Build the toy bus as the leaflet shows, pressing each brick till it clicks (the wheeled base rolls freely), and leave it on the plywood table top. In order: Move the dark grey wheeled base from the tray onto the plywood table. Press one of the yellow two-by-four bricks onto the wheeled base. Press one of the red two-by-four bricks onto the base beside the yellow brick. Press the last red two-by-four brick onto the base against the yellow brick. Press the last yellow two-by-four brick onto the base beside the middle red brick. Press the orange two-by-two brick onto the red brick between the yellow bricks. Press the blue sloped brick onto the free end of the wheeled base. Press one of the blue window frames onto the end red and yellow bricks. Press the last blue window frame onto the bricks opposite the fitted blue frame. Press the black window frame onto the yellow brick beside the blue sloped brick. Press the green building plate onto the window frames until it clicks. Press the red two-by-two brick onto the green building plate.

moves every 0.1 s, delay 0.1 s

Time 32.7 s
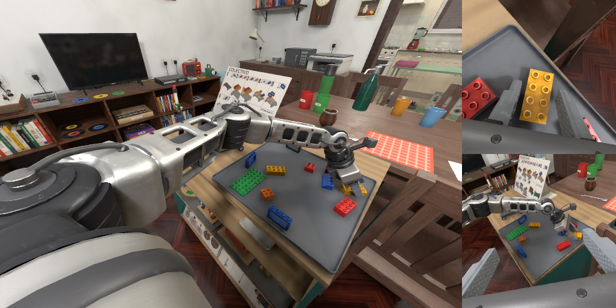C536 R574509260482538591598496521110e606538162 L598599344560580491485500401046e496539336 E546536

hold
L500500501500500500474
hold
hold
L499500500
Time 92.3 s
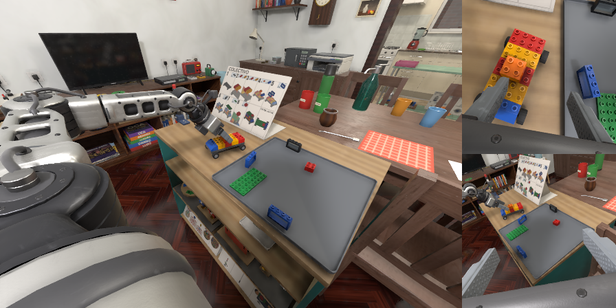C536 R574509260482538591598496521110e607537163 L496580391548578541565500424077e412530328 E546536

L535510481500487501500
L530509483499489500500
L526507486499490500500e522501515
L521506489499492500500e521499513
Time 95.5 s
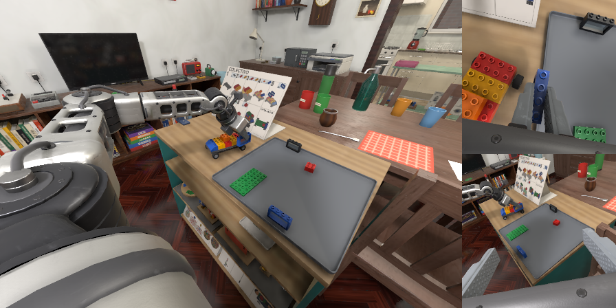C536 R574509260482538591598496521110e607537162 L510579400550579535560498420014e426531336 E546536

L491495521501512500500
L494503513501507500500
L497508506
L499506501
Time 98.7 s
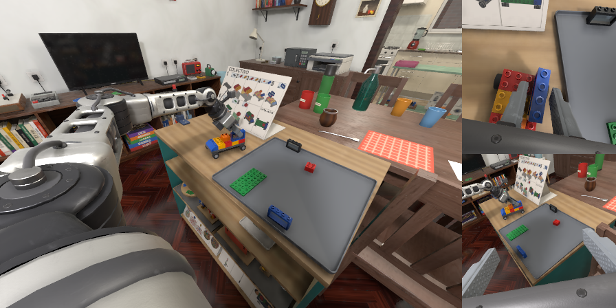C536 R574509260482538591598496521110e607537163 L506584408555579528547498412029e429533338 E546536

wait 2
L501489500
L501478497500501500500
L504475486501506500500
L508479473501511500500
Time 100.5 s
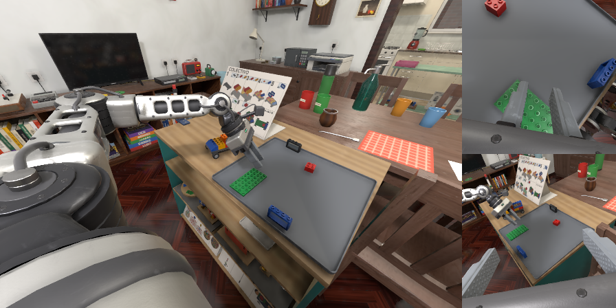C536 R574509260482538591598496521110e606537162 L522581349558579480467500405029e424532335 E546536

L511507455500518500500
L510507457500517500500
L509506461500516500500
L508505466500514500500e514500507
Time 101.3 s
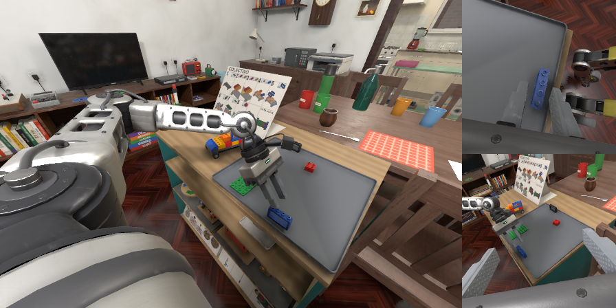C536 R574509260482538591598496521110e607537163 L529585319544580458432500427029e434533340 E546536

hold
hold
L501511498500501500500
L503522496500502500500
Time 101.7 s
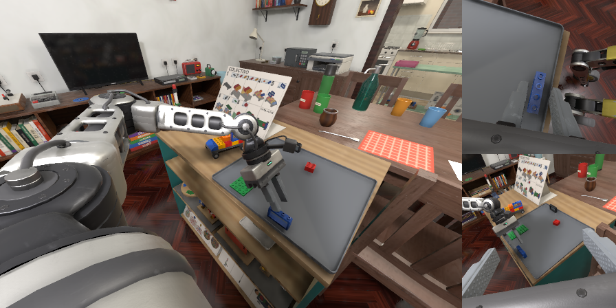C536 R574509260482538591598496521110e607537163 L530587318544580458431500427029e434534340 E546536

L504523496
L503518497
L501509499
L500502500
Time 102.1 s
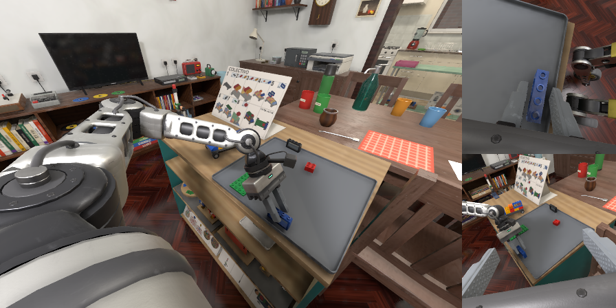C536 R574509260482538591598496521110e607537163 L531595317543579457430499428029e436537341 E546536

hold
hold
L500500500500500500471
hold
hold
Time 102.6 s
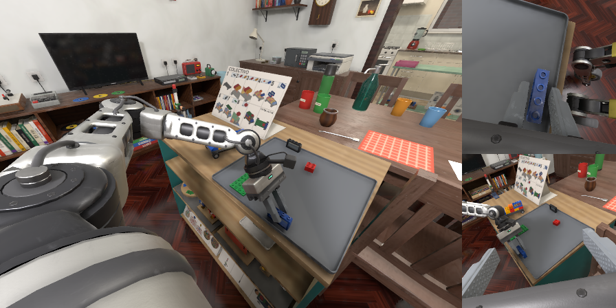C536 R574509260482538591598496521110e607537163 L531595317543579458430500428014e436537341 E546536

hold
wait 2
L500489501
L499478504500499500500
L495475518500494500500
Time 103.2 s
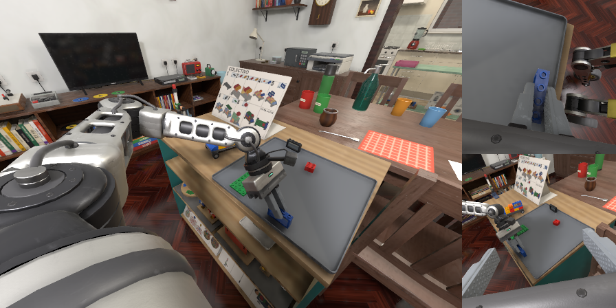C536 R574509260482538591598496521110e607537163 L531590317544580458431500428014e435535341 E546536

L491477533500487500500
L488481543500484500500
L487485548500483500500
L486487551500482500500
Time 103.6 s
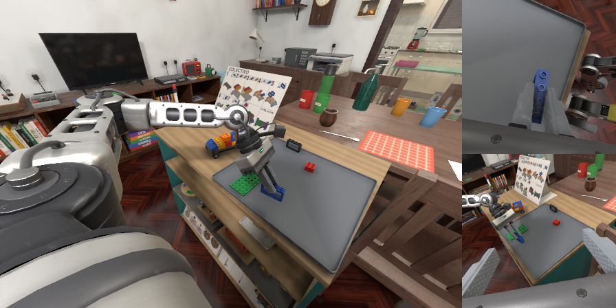C536 R574509260482538591598496521110e607537163 L526581335552579469449500414014e427532337 E546536

L486487551500482500500
L486488551500483500500
L485488551500483500500
L485488551500482500500
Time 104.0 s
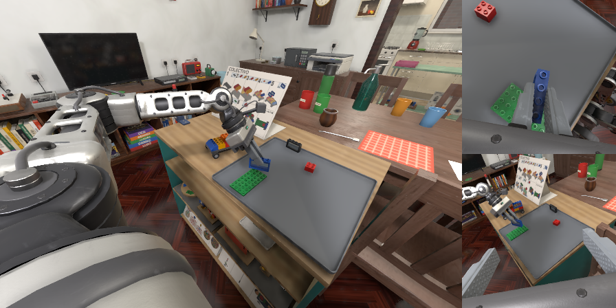C536 R574509260482538591598496521110e607537163 L519576358559579483474499404014e422531335 E546536

L485488551501482500500
L485488551501482501500
Re500499500 L485488551500482501500e505495503
L485488552500482500500
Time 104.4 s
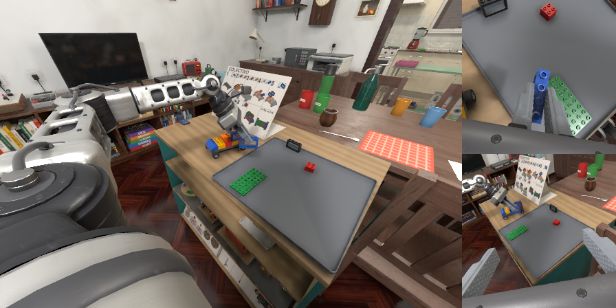C536 R574509260482538591598496521110e607537162 L512570381560580500501499400014e423530335 E546536

L484488552501482500500
L484488551501482500500
L484488551500482500500
L484494550500483500500
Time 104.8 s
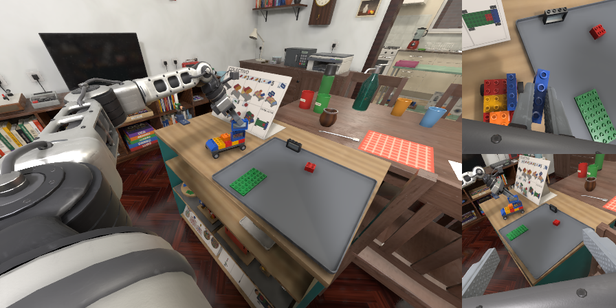C536 R574509260482538591598496521110e607537162 L505565404558580516528499404014e429529338 E546536

L485501546501484500500
L489514534501487501500
L494525521501491501500
L498528510501495500500
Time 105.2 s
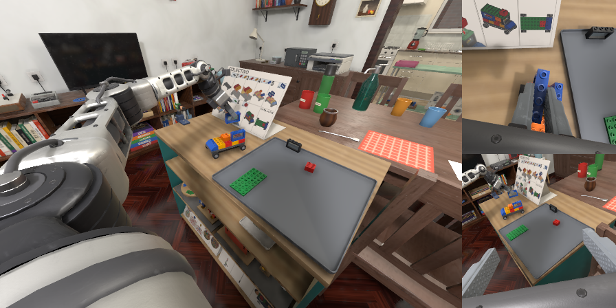C536 R574509260482538591598496521110e606537162 L500570419554580527546499411014e436530341 E546536

L499525503
L500520500500500500500
L500514499
L500507499
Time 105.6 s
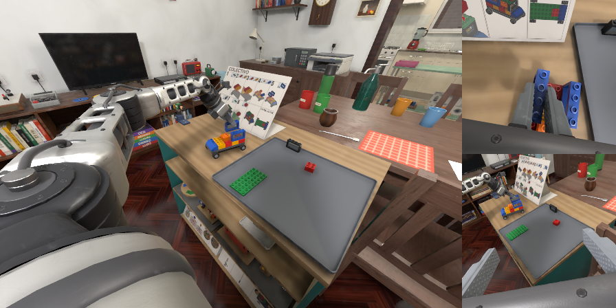C536 R574509260482538591598496521110e606537162 L500579420554580528548499412014e436533341 E546536

L500502500
hold
hold
L501503499
L502505498
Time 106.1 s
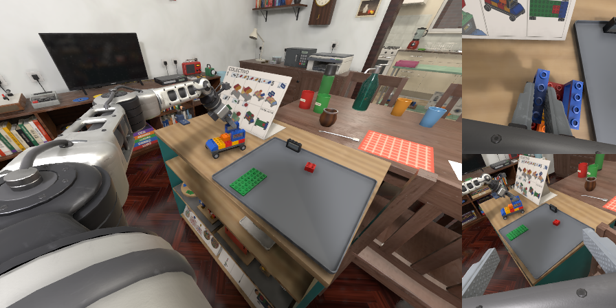C536 R574509260482538591598496521110e607537162 L500580420553580528548499412014e436533341 E546536

L501506499
L500505500
L500503500
L500502499
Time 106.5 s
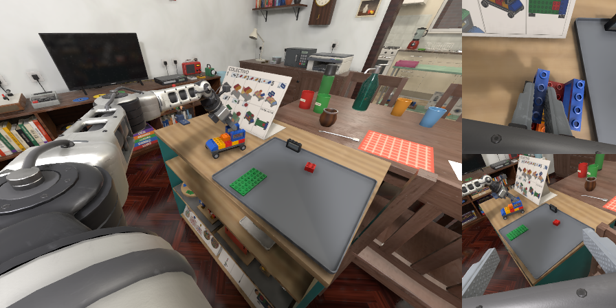C536 R574509260482538591598496521110e607537162 L500582419554580528548499412014e436534341 E546536

L501502498
L501503498
hold
L499503500
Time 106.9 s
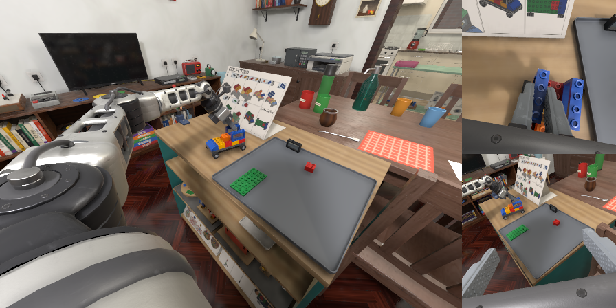C536 R574509260482538591598496521110e606537162 L501582419554579529548500412014e435534341 E546536

L499506500499500501500
L499510500
L500515500499500502500e505499503
L500516500499500503500e506500503
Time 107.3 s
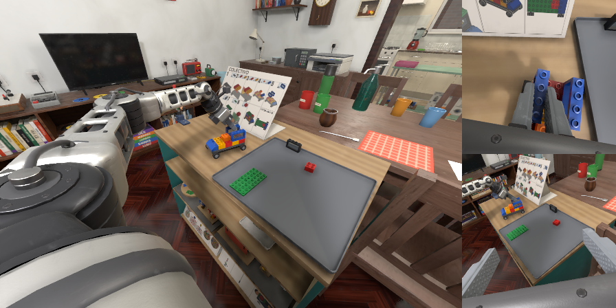C535 R574509260482538591598496521110e607537163 L501583419554579529548499412014e436533341 E546536

L499517500
L498516499498500503500
L498510499498500502500
L498504499499500501500
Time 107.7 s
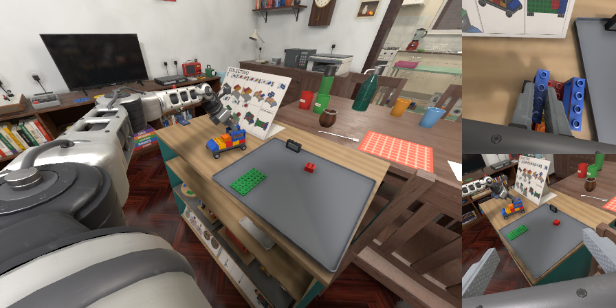C535 R574509260482538591598496521110e606537163 L501583420554579529548500412014e436534342 E546536

L499502500
hold
hold
L499502500
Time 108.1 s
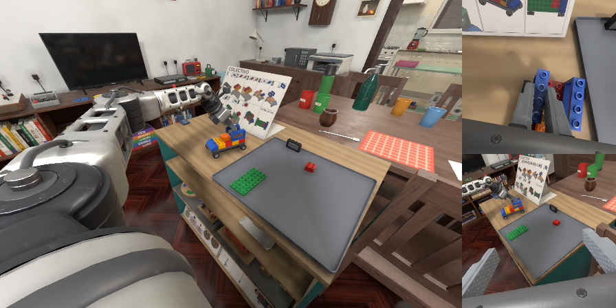C536 R574509260482538591598496521110e607537163 L501583419554579528548499412014e436533341 E546536

L499502500500500501515
hold
hold
L500500500500500500500
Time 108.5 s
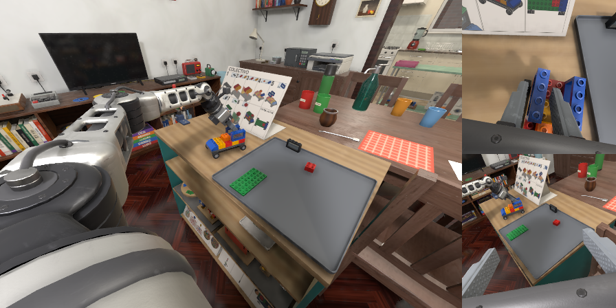C536 R574509260482538591598496521110e607537162 L500584419553580528548499412029e436533341 E546536

hold
hold
L500488500
L503477500
L516476497500498499500
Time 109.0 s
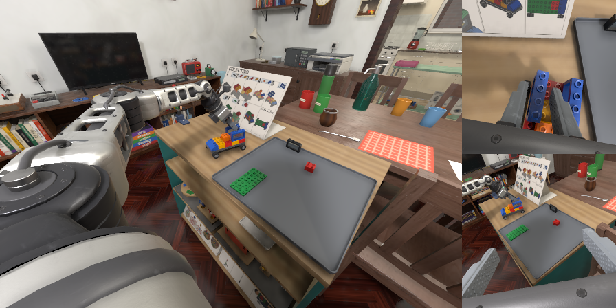C536 R574509260482538591598496521110e607537162 L501578419553580528548500412029e435532341 E546536

L532482493501497499500
L544494490501496499500
L550504489501494498500
L552510489501494498500
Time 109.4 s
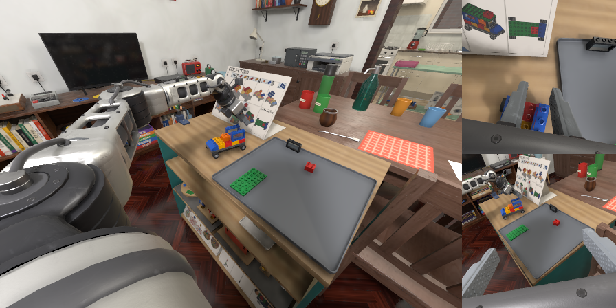C536 R574509260482538591598496521110e607537162 L519575415553578533554499416029e442531343 E546536

L552512489502495498500
L551511489502494498500e530499505
L551511489501494498500
L549510490502495498500
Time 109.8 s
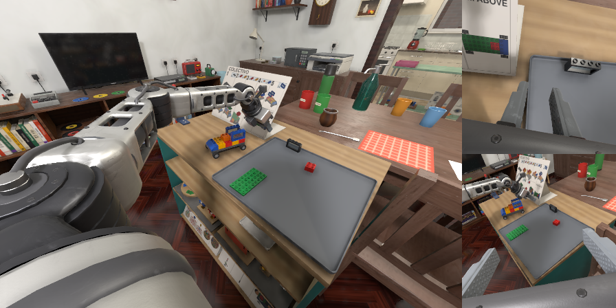C536 R574509260483538591598496521110e607537163 L542580410552576539561500420029e456531345 E546536

L545511490502495498500
L539509491501495498500
L534507493501496499500
L528506494501497499500
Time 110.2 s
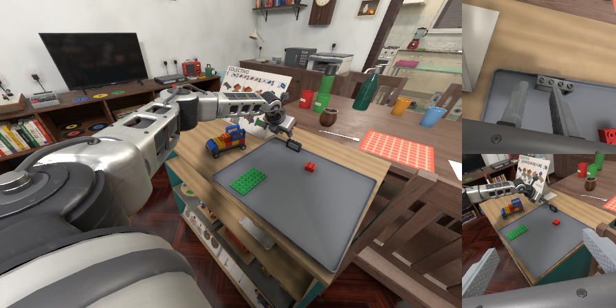C536 R574509260482538591598496521110e607537163 L560584406551574544566500425029e471533344 E546536

L521505495
L511502498
hold
L500500500
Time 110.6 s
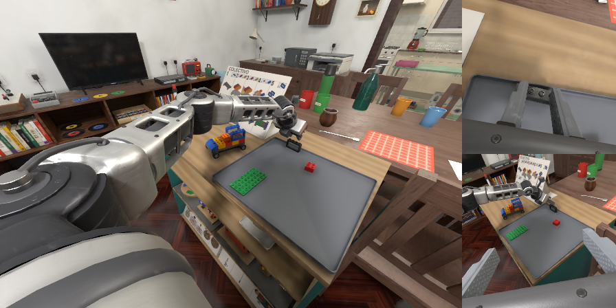C536 R574509260482538591598496521110e607537163 L566585405551573545567500426029e477534343 E546536

hold
L500500500500499500540
L500500500500499500540
L500500499500500500540
L500500500500501500512
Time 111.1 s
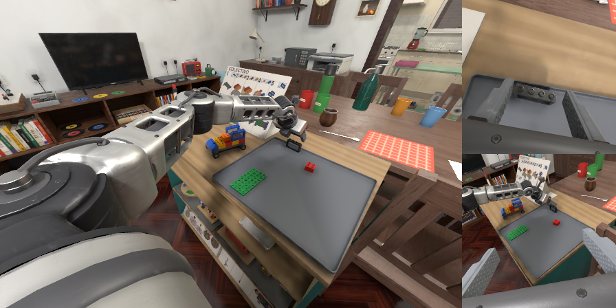C536 R574509260482538591598496521110e607537163 L566585405550573546567500426074e476534343 E546536

hold
L500500500500500500500
hold
hold
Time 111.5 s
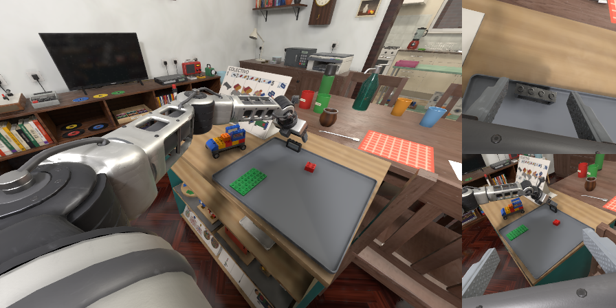C536 R574509260482538591598496521110e607537163 L566585405551573545567500426077e476534343 E546536

hold
L502511503500501500500
L505522505500502500500
L505524504
L504517503500501500500
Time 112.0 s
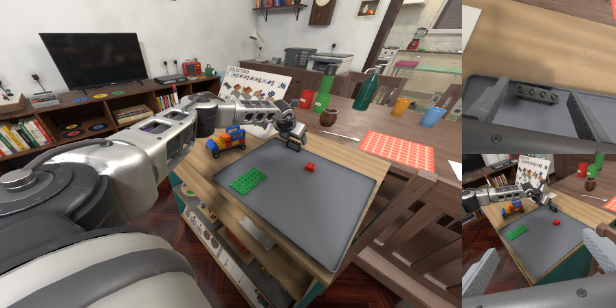C536 R574509260482538591598496521110e607537162 L567591406551573544566500425077e480538342 E546536

L502509502
hold
hold
hold
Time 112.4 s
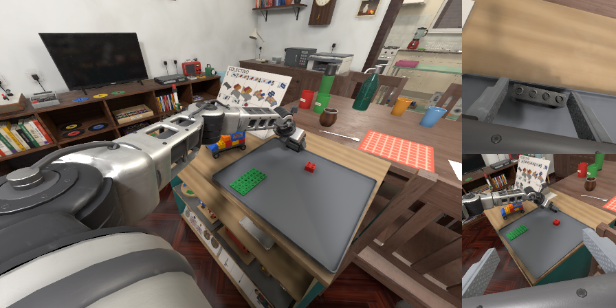C536 R574509260482538591598496521110e607537163 L568595407552573544565500424077e482539342 E546536

L500500500501500500474
hold
hold
hold
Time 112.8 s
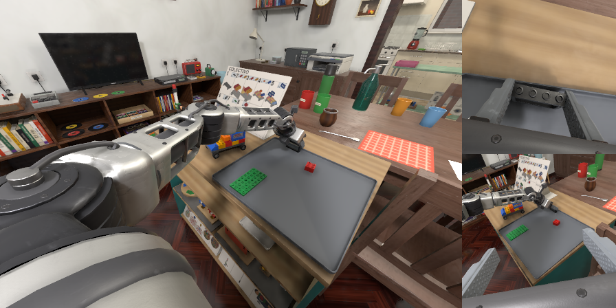C536 R574509260482538591598496521110e607537163 L568595407552573545565500424063e482539342 E546536

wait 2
L500488500
L500475500
L498463500
L494458499499501500500
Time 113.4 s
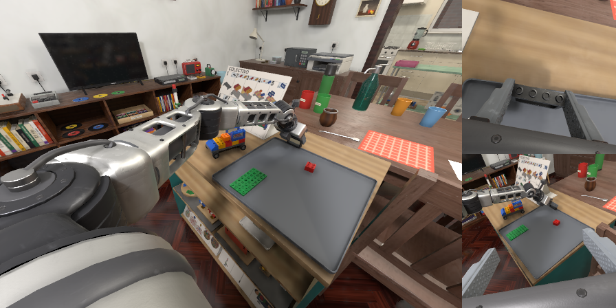C536 R574509260482538591598496521110e607537162 L567585407552573545565500424063e479535343 E546536

L481459499499502500500
L467465499500503500500
L456476499500504500500e452487505
L450486498499504500500e448492501
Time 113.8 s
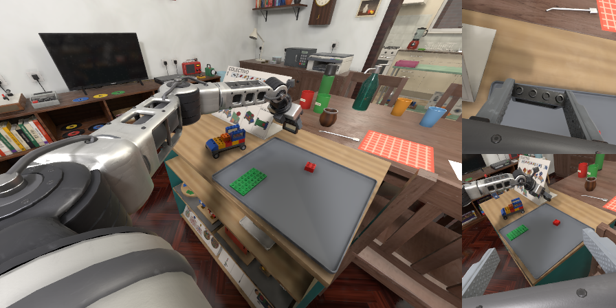C536 R574509260482538591598496521110e606537162 L554570407553573543562500422063e463528345 E546536

L447492498499504500500e447498497
L446495498500504500500e448500493
L446495497500504500500
L447494497499505501500
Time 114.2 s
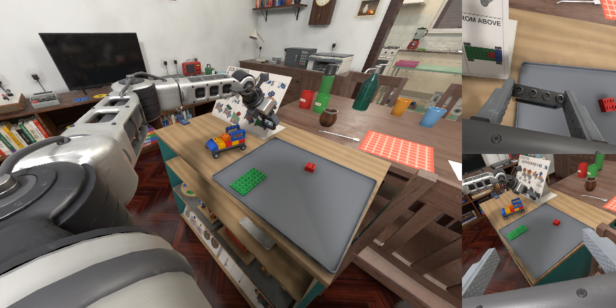C536 R574509260482538591598496521110e606537162 L531566405556573540558500418063e440527342 E546536

L447494498499505501500
L447494499500504500500
L446494498500504500500
L447496498499504500500
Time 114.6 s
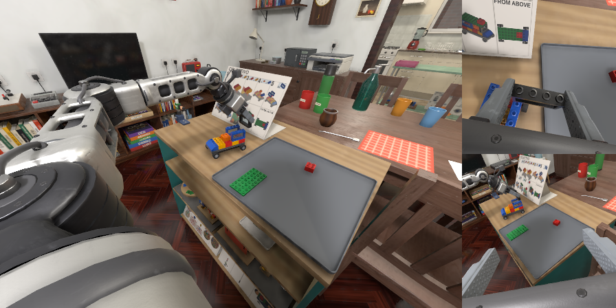C536 R574509260482538591598496521110e606537162 L507563404558573535552500415063e423528335 E546536

L449499498499504500500
L452505498500503500500
L464517499500503500500
L478527500
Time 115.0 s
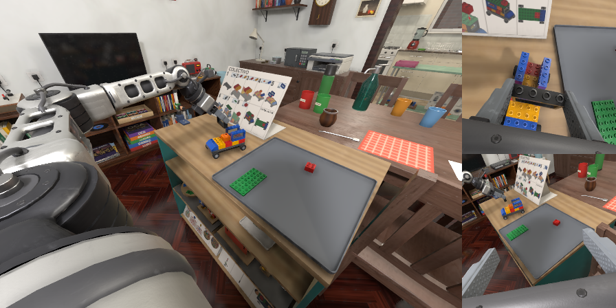C536 R574509260482538591598496521110e607537162 L487566404560573532547500412063e412529327 E546536

L490529500
L496526500
L500520500
L501515500
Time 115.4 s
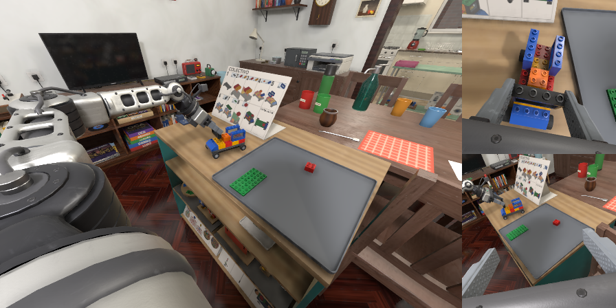C536 R574509260482538591598496521110e607537162 L484578404560573532547499412063e411530326 E546536

L500508500
hold
hold
hold
L501502499
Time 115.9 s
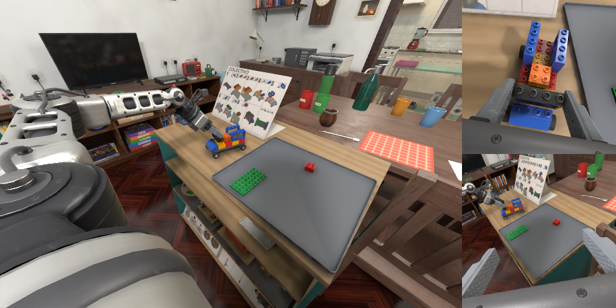C536 R574509260482538591598496521110e606537162 L484580404560573532547499412063e411530327 E546536

L501505499
L501506499
L500504500
L500503500
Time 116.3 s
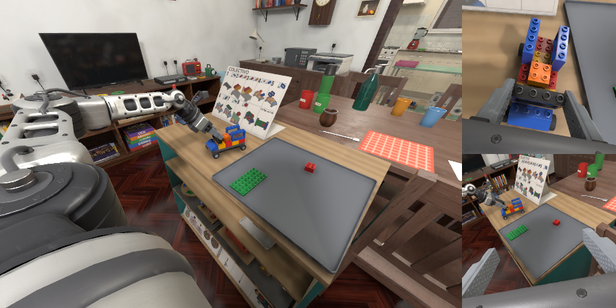C536 R574509260482538591598496521110e606537162 L484582403560573532547499412063e411530327 E546536

L500503500
L500502501
L499502502
L499502501
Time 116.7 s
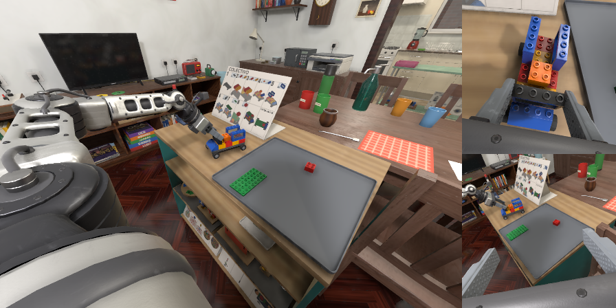C536 R574509260482538591598496521110e606537162 L484582404560573532547500412063e412530327 E546536

L500502500
L500505499500500501500
L500509499499500502500
L500513499
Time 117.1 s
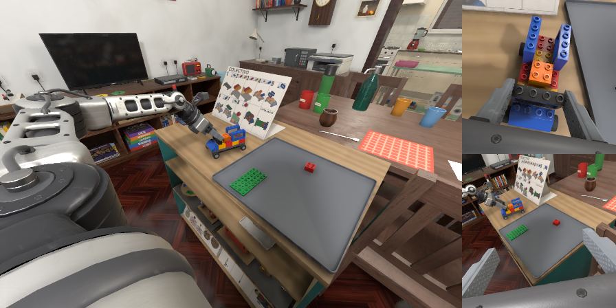C535 R574509260482538591598496521110e606537163 L484583404560573532547500412063e412530327 E546536

L500516500498500503500
L499515499
L498514499
L498508499498500501500
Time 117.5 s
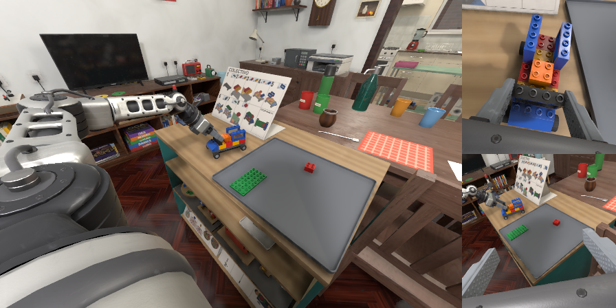C535 R574509260482538591598496521110e606537163 L485583404560573532547500412063e412531328 E546536

L498503499499500500500
L499501499
hold
hold
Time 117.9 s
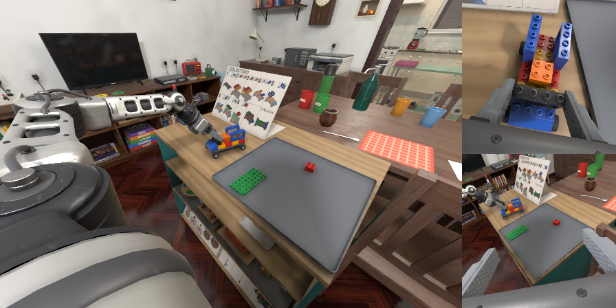C536 R574509260482538591598496521110e606537162 L484583404560573532547500412063e411530327 E546536

L501501500499500500515
hold
hold
hold
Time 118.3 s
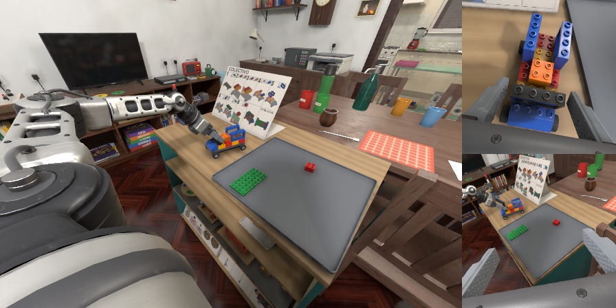C536 R574509260482538591598496521110e606537162 L484584403560574532547499412078e412530327 E546536

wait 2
L500488500
L500476499
L504469492500499501500
L510469483500497501500
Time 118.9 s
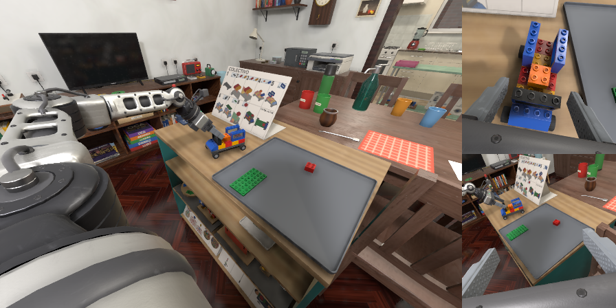C536 R574509260482538591598496521110e606537162 L484577403560574532548500412078e410530326 E546536

L518483471499495502500
L523501460498493503500
L526512456498493502500
L526516456498493502500e499503499
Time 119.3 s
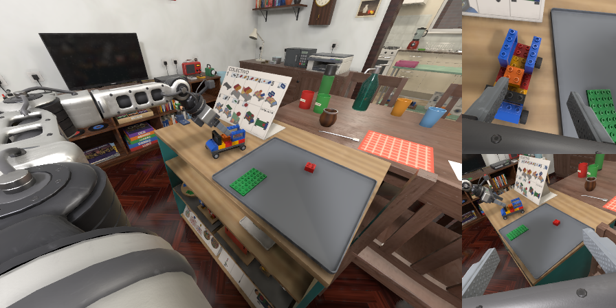C536 R574509260482538591598496521110e606537162 L493572389554576536555500416078e407529323 E546536

L526517456498492502500
L525517457498492502500
L524517459498493502500
L522517462498493502500
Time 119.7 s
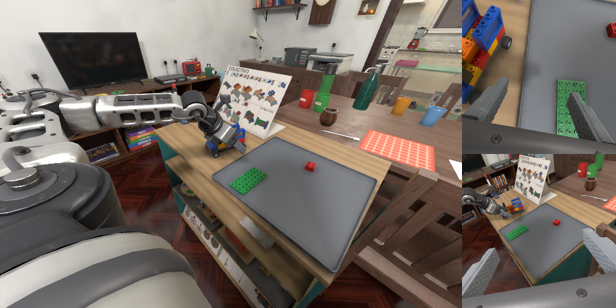C536 R574508260482538591598496521110e607537163 L504578369547579540564500423078e411530326 E546536

L519517467498494502500e519502516
L515517473498495501500e519501515
L509519484e514502511
L504519493499499500500e508502506
